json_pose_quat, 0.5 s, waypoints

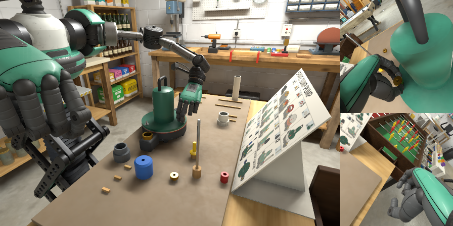R 535 -359 1125, 0 1 -100, 100 7 0, 14, tips 18 26 107, 17 68 108, 7 43 74, -10 41 66, -22 39 60. L 514 142 912, -14 -9 -99, -10 99 -8, 16, tips 16 -31 124, 24 -62 125, 7 -63 124, -10 -40 63, -21 -39 57. Base. Camera 753 -484 1254, -38 82 -43, 91 41 -3
{"right": {"position": [0.535, -0.359, 1.125], "rotation": [0.003, -0.682, -0.732, -0.002], "gripper": 0.014, "thumb": [0.018, 0.026, 0.107], "index": [0.017, 0.068, 0.108], "middle": [0.007, 0.043, 0.074], "ring": [-0.010, 0.041, 0.066], "little": [-0.022, 0.039, 0.060]}, "left": {"position": [0.514, 0.142, 0.912], "rotation": [0.073, 0.047, -0.995, 0.042], "gripper": 0.016, "thumb": [0.016, -0.031, 0.124], "index": [0.024, -0.062, 0.125], "middle": [0.007, -0.063, 0.124], "ring": [-0.010, -0.040, 0.063], "little": [-0.021, -0.039, 0.057]}, "base": [0.000, 0.000, 0.000]}

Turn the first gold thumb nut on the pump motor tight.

{"right": {"position": [0.535, -0.360, 1.124], "rotation": [0.003, -0.681, -0.732, -0.002], "index": [0.018, 0.067, 0.108], "ring": [-0.010, 0.040, 0.066]}, "left": {"position": [0.514, 0.140, 0.913], "rotation": [0.085, -0.278, -0.957, 0.015], "gripper": 0.018, "thumb": [0.016, -0.030, 0.124], "index": [0.024, -0.064, 0.125], "middle": [0.007, -0.065, 0.125], "little": [-0.021, -0.039, 0.056]}}
